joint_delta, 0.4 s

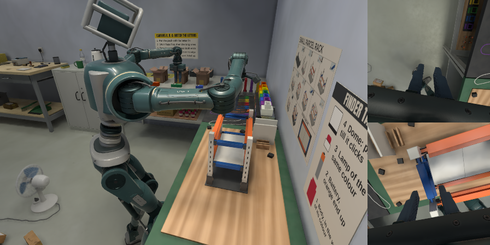R joints 92 38 -78 85 -89 104 -89, 518 -206 277, 0 0 -100, -70 -72 0, 41. L joints 105 62 -104 71 -83 92 -132, 508 472 239, 0 0 -100, 64 -77 0, 21. Torso joints 423. Base. Camera -61 -939 645, 35 82 -45, 91 -41 -3

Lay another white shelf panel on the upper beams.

R560498462480543504536501 L501500501500500502500500 T499 B500500500
